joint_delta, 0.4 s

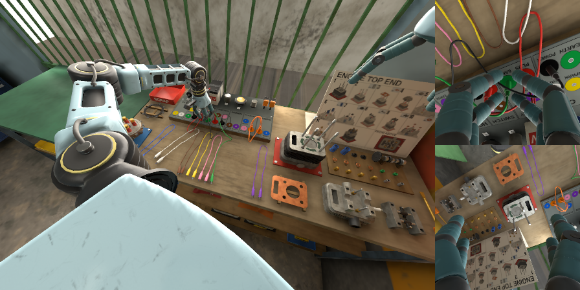R joints 126 -11 -126 24 -38 107 121, 548 -24 1228, 0 0 -100, 0 100 0, 112, tips 19 -66 131, 19 66 131, -19 66 131, -19 -66 131. L joints 88 78 -102 88 -89 70 99, 470 473 891, 9 -4 -100, -1 100 -4, 11, tips 19 13 131, 19 -14 131, -19 -14 131, -19 14 131. Torso joints 709. Base. Head 43 54. Camera 108 52 1400, 43 40 -81, 68 -74 0

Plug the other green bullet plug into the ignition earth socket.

R502504499509501495502500 L573479498569512679617499t500500500i500500500m500500500r500499500 T501 B500500500
